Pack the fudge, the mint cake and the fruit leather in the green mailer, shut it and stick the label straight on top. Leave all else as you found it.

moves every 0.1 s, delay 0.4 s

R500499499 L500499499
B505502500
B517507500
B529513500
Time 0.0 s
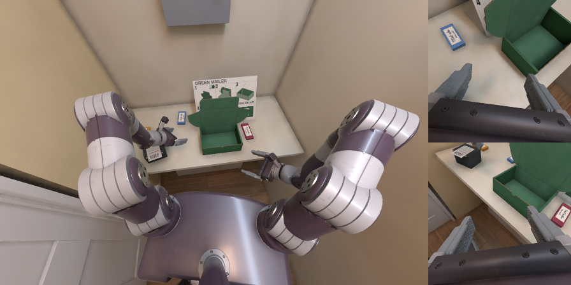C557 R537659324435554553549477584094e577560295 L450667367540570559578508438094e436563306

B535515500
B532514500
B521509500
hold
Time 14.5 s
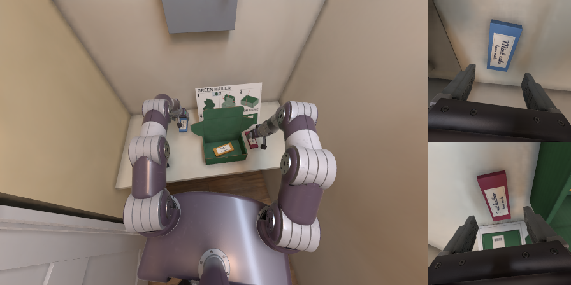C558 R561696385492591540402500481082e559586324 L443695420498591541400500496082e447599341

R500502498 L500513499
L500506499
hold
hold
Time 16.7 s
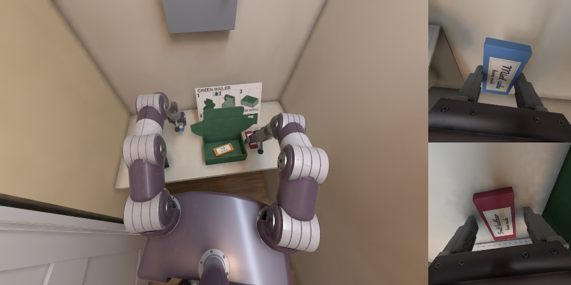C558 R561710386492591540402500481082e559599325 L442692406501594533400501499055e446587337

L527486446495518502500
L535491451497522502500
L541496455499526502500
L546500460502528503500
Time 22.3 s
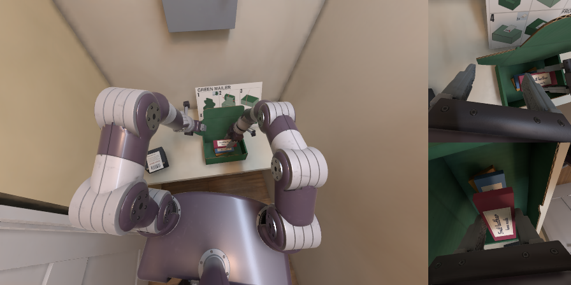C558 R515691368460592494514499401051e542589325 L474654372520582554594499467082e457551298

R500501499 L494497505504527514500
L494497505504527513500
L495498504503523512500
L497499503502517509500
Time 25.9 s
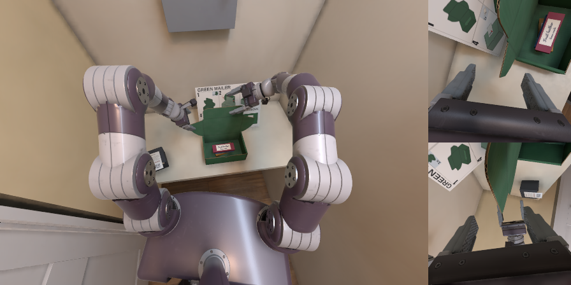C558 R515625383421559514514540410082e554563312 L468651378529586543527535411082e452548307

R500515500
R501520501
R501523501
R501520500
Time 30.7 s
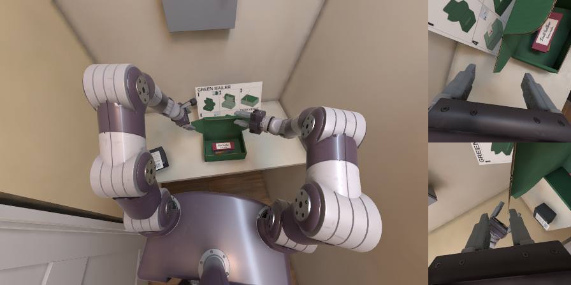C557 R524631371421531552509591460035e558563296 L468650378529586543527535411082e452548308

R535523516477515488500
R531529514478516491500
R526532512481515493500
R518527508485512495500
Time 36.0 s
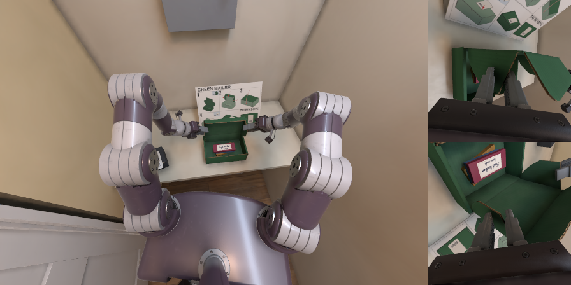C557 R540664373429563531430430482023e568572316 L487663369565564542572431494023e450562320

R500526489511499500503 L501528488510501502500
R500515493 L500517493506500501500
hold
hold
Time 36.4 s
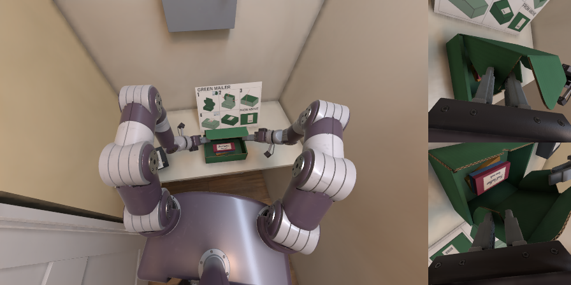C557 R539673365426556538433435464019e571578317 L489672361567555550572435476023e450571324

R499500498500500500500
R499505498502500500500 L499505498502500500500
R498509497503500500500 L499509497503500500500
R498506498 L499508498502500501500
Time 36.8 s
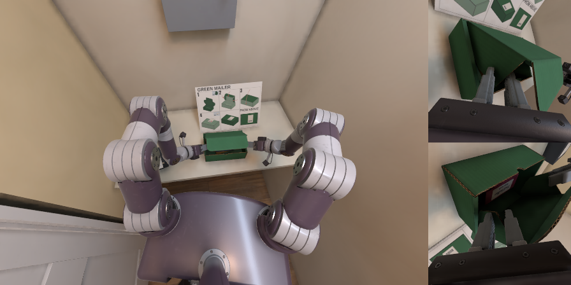C558 R539680362426552543433439457022e574585316 L489680357566551555573439469022e450581325

R499501499501501500500
hold
R499499499 L500500500
R501498499 L499499499500500499506
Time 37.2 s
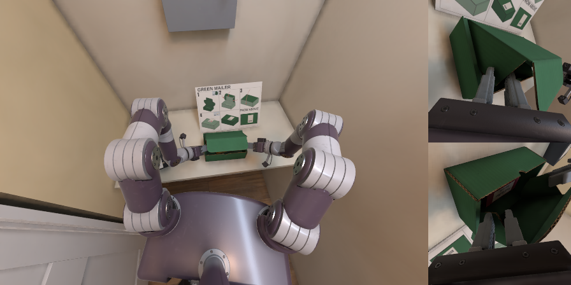C557 R539683361426551544433440456022e574588316 L489682357566550556573440467022e450584326

R508493497 L492494495
R517488494500499500500 L483488492499500500500
R528486491499499497500 L476484497495500503500
R536486489499498493500 L471485508490499506500
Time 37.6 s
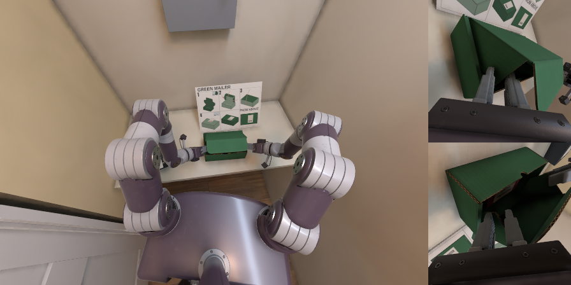C557 R539683361426550545433441456022e574588316 L489683357565551556574441467022e450584326

R534485488500492486500 L473491526482498510500
R523484488503486480500 L480497544477497513500
R503475487507482481500 L487498552478497514500
R484465486511479484500 L492497552481498513500
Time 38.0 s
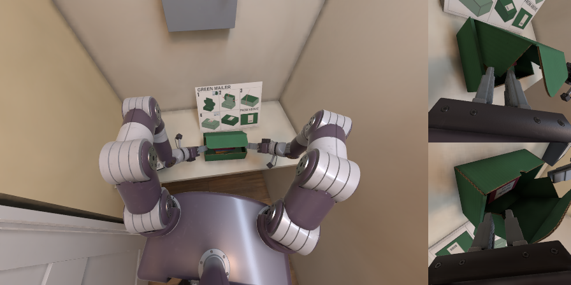C558 R547679359427552544432442456021e579584313 L483678355565553555575441469021e444578323

R473461487513477485500 L504495550488500511500
R469462490513476485500 L519495548493501509500
R465466498513474486500 L533504539494501507500
R462472507512473487500 L542517528493499507500
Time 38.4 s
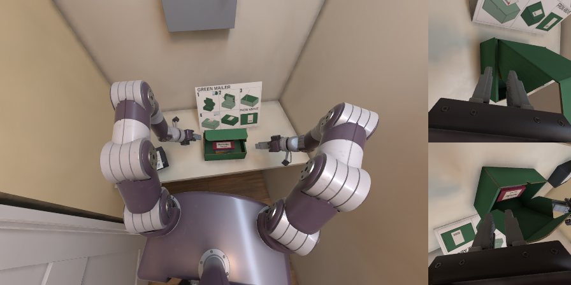C557 R556671354434567535429462441022e578570306 L474677371553577537584447489028e445567325

R459477517512473487500 L547526520492497508500
R456482524511473487500 L547530514492496508500
R457485525510475488500 L540530506494496506500
R460485523510477490500 L532529499497498503500
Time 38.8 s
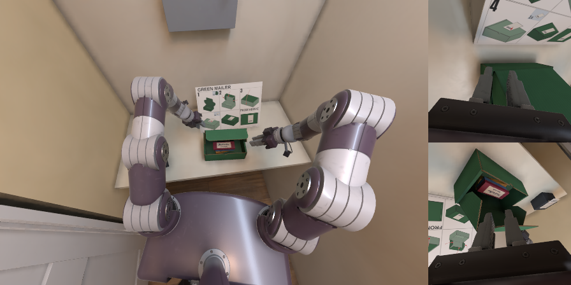C557 R543655350440575527450490414022e564555298 L482677391542588523591458495028e455572334

R467488517508482492500 L522521492
R477492512506488495500 L512511487
R488494506504493497500 L505504489
R496497501
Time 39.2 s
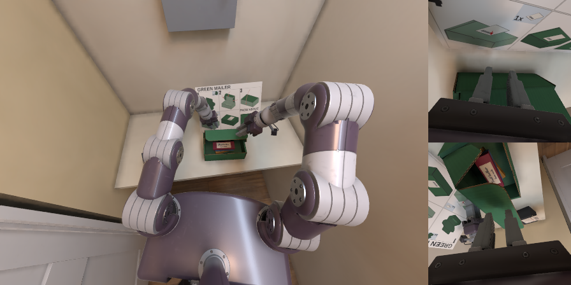C558 R525647359447583517487512402022e551551299 L500689398531594513595469504028e470588339

R499499500
hold
R500499499500500501540
R500499499500500500540 L500499498
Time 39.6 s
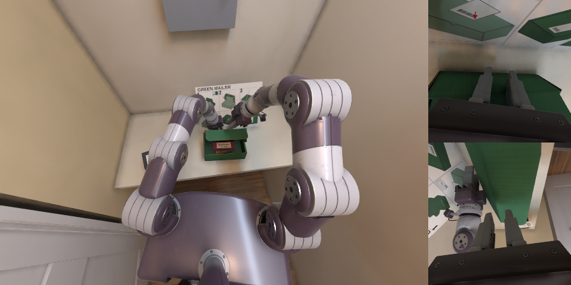C558 R515644365452587514509521403022e545551302 L507696395530595513595469505028e475592339

R500499499500500500540
R499499498500500500526
hold
hold
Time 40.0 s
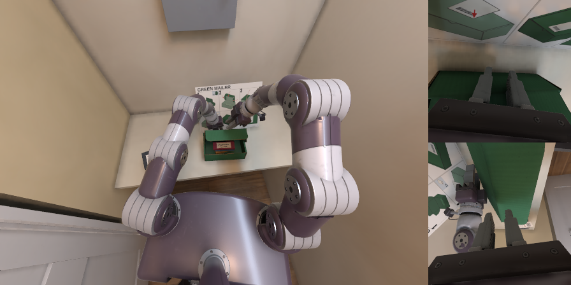C558 R514643366451586514509521403027e545552302 L507696394530595512595469505028e475593339

R500500499
R500507500500501500500 L500499499
R500515501500502500500
R501520498
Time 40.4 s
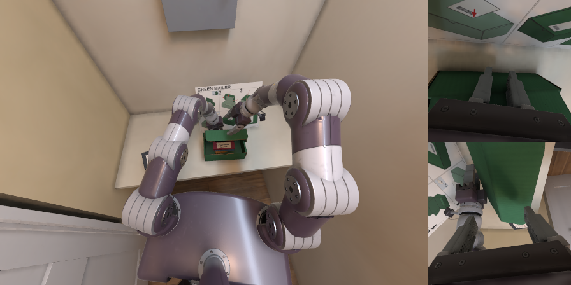C558 R514643366452586514509521403084e545552302 L507696394530595512595469505028e475592339

R501522492
R501522488501501500500
R501522486
R501521487
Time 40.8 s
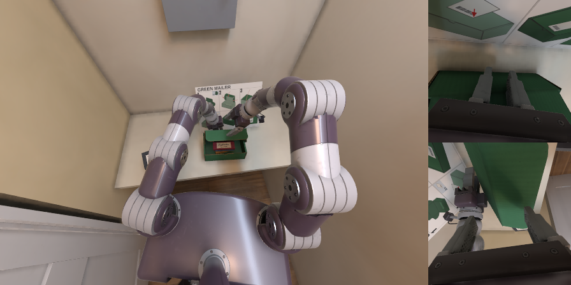C558 R514648366452586514507520402084e545553304 L507696394530595512595469505028e475592339

R500522488
R500523491
R500523493
R500520496
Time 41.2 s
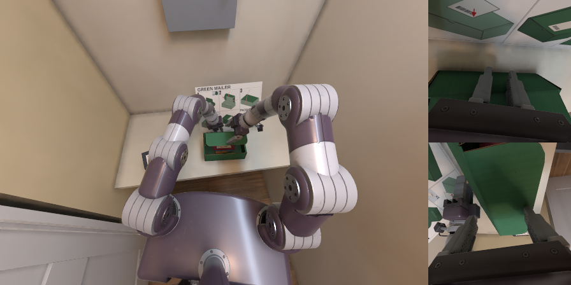C558 R515658362452586515506521402084e545557305 L507696394530595513595469505028e475592339

R500516497
R500510498
hold
hold
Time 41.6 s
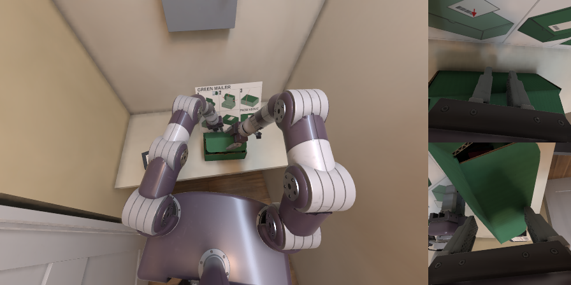C558 R515668358452586515506521402084e545562308 L507696394530595513595469505028e475592339

hold
R500500499500500500462
hold
hold
R500499499
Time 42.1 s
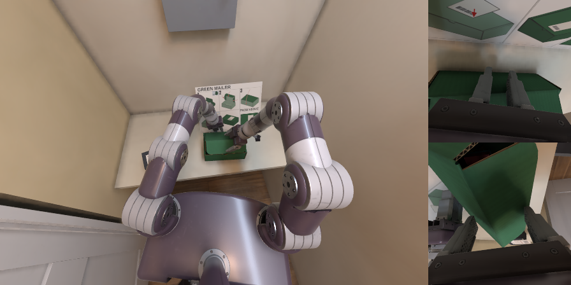C558 R515672358452586515506521402084e545565310 L507696394530595513595469505028e475592339

R499500502
R499501509502500500500
R499504513504500500500
R498508511507500501500
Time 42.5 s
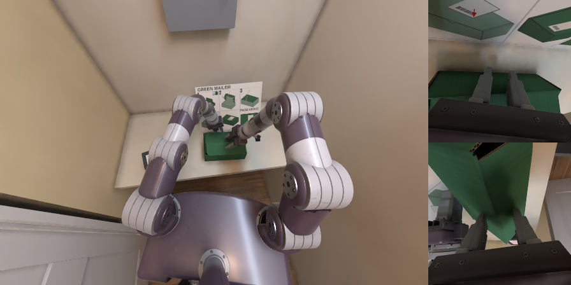C558 R515672358452586515506521402047e545565310 L507696394530595513595469505028e475592339

R499512503508500501500
R500512498507500500500 L500500498
R500507499505500500500
hold
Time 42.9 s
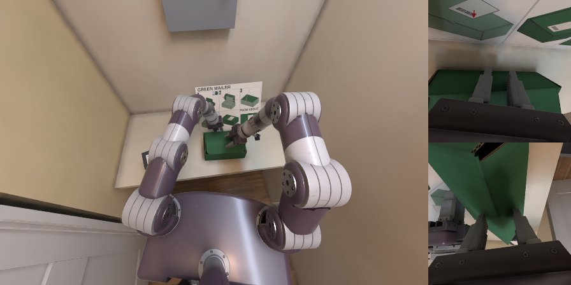C557 R515673361452586517506523403046e545566312 L507696395530595513595469505028e475592339

hold
R500499499500500500500 L500499499
hold
hold
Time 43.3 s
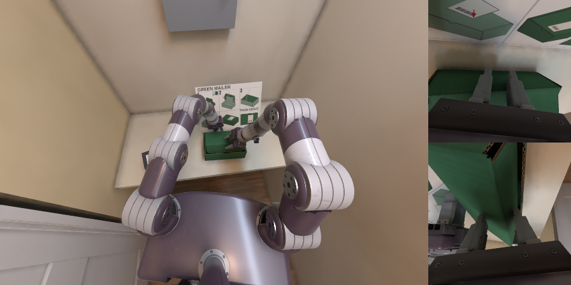C557 R515678361451584524507531405046e545570311 L507696395530595513595469504028e475593339

hold
hold
R500508499505500500500
R500516498509501500500
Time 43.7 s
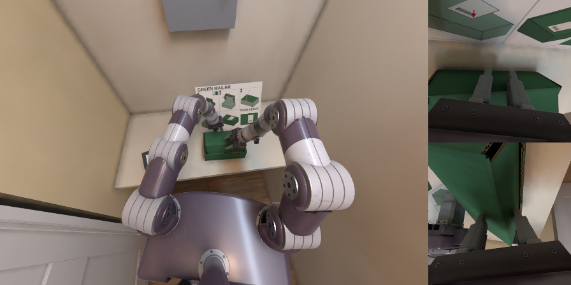C558 R515678361451584523507530405047e545570310 L507696395530595513595469505028e475593339

R500513498
hold
hold
hold
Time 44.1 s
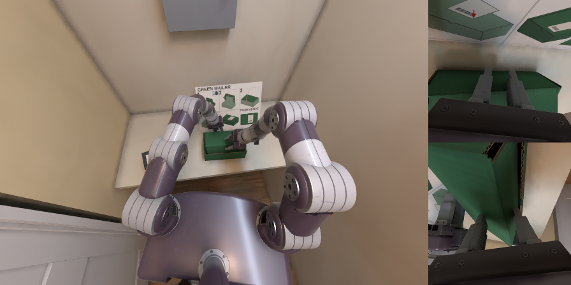C557 R515681360451582529506537407047e545573309 L507696395530595513595469504028e475593339

R500505495500500500523 L499489502500500500518
R501511491 L496478503500499500500
R501513489 L483471495499495499500
R500514489 L469471483498491498500
R500514489 L459473474497488497500
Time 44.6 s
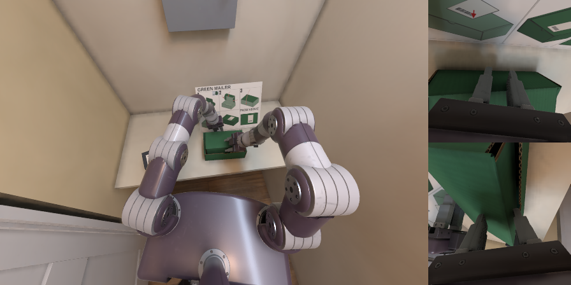C557 R515682360451582530506538408047e545574308 L507696395530595513595469504028e475593339

R500513490 L455476469497487497500
R500512493 L454479468497486497500
R500510496 L453481467496485496500
L454486465497483494500
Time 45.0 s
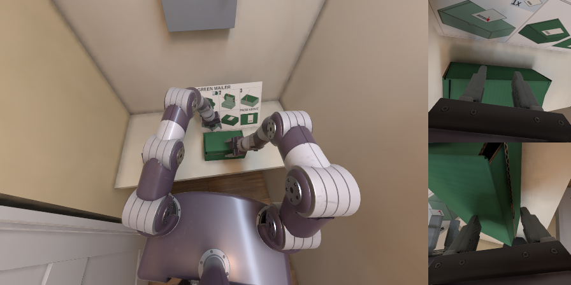C558 R515688356451581531506538408071e545579307 L498683391531594514593467514046e467576334

L455492463498482493500
R500502497499500499500 L455498462499481492500
L456503462500479490500
L458508461500478489500
